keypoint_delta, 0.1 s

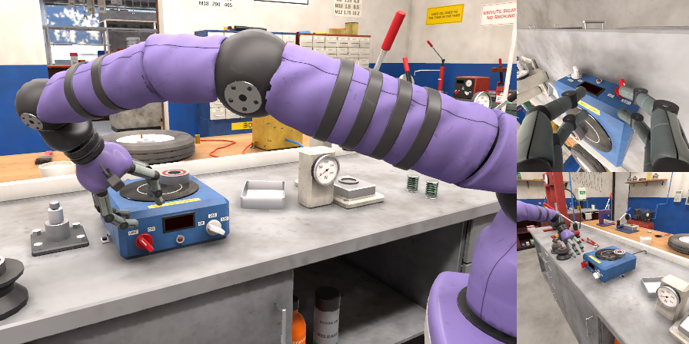R -218 263 740, 37 79 48, -71 58 -40, 44, tips 18 -30 147, 18 30 147, -18 30 147, -18 -30 147. Camera 391, 0 26 97, 100 0 0

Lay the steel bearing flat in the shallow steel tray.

R500482500t500500500i500500500m500500500r500500500
